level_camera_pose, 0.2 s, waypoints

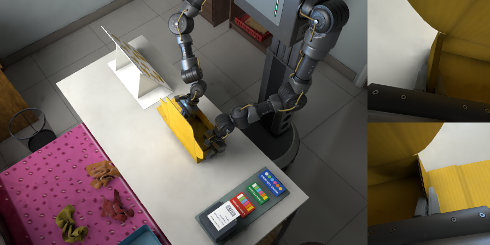R -130 1496 979, -50 80 -33, -55 0 83, 2. L 0 1501 778, -40 87 -27, -55 1 83, 9. Base. Camera 1522, -6 84 54, 100 7 0
R468874495450580467445500583002 L500875444460587473445501583009 B500500500

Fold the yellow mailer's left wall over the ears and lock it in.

R467875495449579466445501583022 L500876444458586472445501583000
